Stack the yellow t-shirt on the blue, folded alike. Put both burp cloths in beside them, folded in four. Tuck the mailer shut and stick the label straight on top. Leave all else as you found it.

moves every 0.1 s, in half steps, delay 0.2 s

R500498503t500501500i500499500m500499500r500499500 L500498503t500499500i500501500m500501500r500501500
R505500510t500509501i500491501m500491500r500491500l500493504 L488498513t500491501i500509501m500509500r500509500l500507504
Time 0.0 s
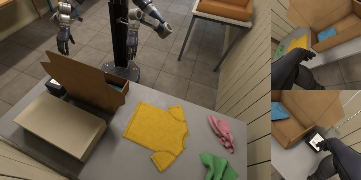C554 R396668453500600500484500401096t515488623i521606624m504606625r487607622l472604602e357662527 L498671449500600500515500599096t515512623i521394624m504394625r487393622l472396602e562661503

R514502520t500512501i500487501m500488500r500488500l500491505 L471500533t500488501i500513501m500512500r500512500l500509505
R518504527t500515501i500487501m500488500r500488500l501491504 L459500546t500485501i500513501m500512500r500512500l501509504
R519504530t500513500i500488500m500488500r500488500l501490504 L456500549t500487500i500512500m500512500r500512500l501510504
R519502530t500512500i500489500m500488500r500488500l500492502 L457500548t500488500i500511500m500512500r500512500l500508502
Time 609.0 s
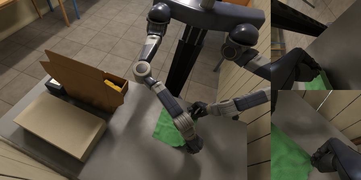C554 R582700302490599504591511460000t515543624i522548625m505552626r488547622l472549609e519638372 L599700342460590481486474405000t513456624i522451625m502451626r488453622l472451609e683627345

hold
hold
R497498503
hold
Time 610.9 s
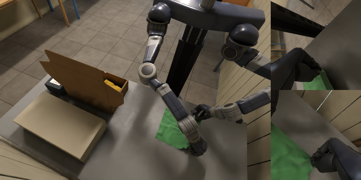C554 R584702301490599504591510460000t515543624i522548625m505552626r488547622l472549609e523639371 L602702341460590481485474405000t513456624i522451625m502451626r488453622l472451609e684627346

R505526497 L507526504497498492500
R503518503 L504516504
hold
hold
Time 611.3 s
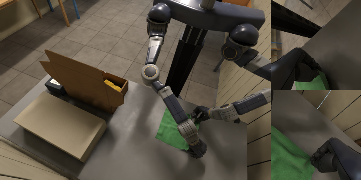C554 R586708301492600504591509460000t515543624i522548625m505552626r488547622l472549609e525641371 L603708341465592480486473405000t513456624i522451625m502451626r488453622l472451609e683628345

hold
Rt505534481 L500498503
Rt503523489i498490496m500494496r499505500l499505501 Lt505477488i498512494m502505496r499495500l499496500
R501498501499500499500t501502497i499505500m499505498r500510500l499510501 L500498503501500499500t503500498i500496499m501493499r500490500l499489501
Rt500486501i500512500m499511500r499520502l500516500 Lt502516501i499485500m502485499r499479502l500481501
Rt501482502i500516501m500513500r500515500 L500500503t501519501i498485500m502484500r500485501l500488500
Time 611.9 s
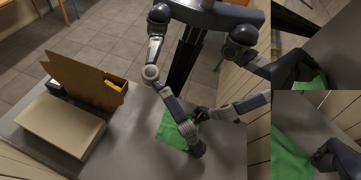C554 R586708300492600504591509460000t514543623i521550626m504554625r487552622l472554610e525641371 L604708341466592480486474405000t514455623i523450625m503448625r487449622l471446610e683628345

Rt501486501i500514500r500508499l501506499 L500500503t501517501i498486500r500492499l501495499
R500500503t500495500i500508499m500504500l501505499 Lt500506500i499494500m500496500r500498498l501497499
R500500503499498499500 L502500504501500499500i500499500r500499499
R503500500497498497500l500503500 L503500505503500494500t500499500
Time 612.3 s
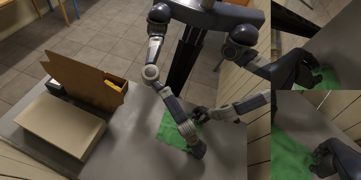C554 R586709300492600504591509460024t515527624i521566626m504567625r487566622l473566609e526641371 L604708341466592480486474404026t515474624i520433625m504433625r487434622l472434609e683628345

R504500498497500495500 L506500508505498491500l500499500
R505500497498500493500 L508500509505498491500
R505500497498500493500 L506502508505498491500
R508500497495500493500 L508502509507498490500e485492487
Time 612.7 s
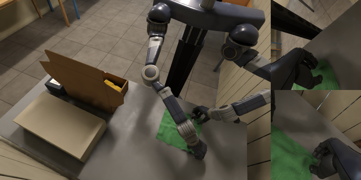C554 R587709299496600502592505460024t515527624i521567625m504567625r487566622l473569609e526642372 L605708343471594483485478404024t515473624i521434625m504433625r487433621l473431609e681628344

R508500497495500493500 L506500511507498490500
R508498497497500492500 L509500511505496488500
R510498495497500492500 L515498513507492490500
R511498494497500495500 L516498515507492490500
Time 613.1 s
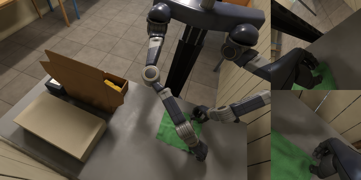C554 R590709297502600499592498460024t515527624i521567625m504567625r487566622l472569609e527644372 L608709345480597487487485402024t515473624i521434625m504433625r487433621l472431609e679626342

R512498495497500495500 L516498515507492490500
R510498495495500493500 L515498513505490491500
R508496497495500493500 L513496512505490491500
R503482503497504495500 L513484506508482491500
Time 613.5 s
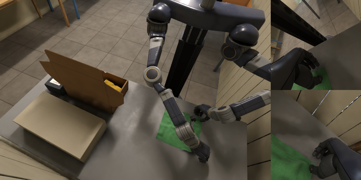C554 R592709295507600496591492460025t515527624i521567625m504567625r487566622l472569609e529645372 L612709348488599491493490401024t515473624i521434625m504433625r487433621l472431609e680626343

R498468509498506496500 L511470497508474491500
R495464512498508496500 L509464492508470491500e513480509
R496464513497508495500 L511464494508470491500e515476511
R494464513497508495500 L509464492508470491500e516480512
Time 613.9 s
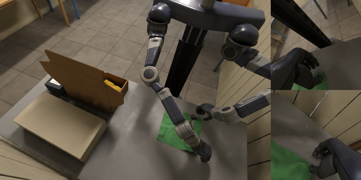C554 R593703296510599494589488456025t515527624i521567625m504567625r487566622l472569609e523645373 L615703347496600496512497401024t515473624i521434625m504433625r487433621l472431609e682623344

R495464512498506496500e470486503 L509466492507472493500e513484512
R496478507500504497500 L505478497504482496500e509488508
hold
hold
